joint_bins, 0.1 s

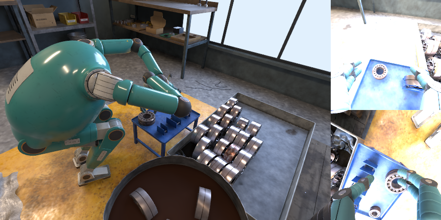R joints 105 55 -68 131 71 -95 -40, 425 -81 432, 1 0 -100, -75 66 -1, 51, tips 0 -35 146, 12 34 147, -12 34 147. L joints 134 37 -108 92 -136 85 37, 700 77 441, 68 35 -64, 45 -89 0, 108, tips 0 63 145, 12 -62 147, -12 -63 147. Torso joints 68. Base. Camera 26 -886 1114, 43 67 -60, 86 -51 5

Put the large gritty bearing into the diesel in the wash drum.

128 128 128 128 128 128 128 104 128 128 128 128 128 128 128 128 128 128 128 128 128 128 128 128 219 128 128 128 128 128 128 128 128 128 128 126 128 139
